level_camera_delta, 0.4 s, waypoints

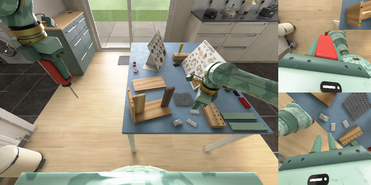R 287 449 292, 1 100 0, 52 0 85, 22. L -283 241 291, -2 100 1, 97 2 -23, 42. Base. Head 0 50. Camera 709, 0 77 64, 100 0 0

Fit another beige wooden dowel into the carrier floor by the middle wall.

R632570500500538500500 L501499500500500500490 B500500500
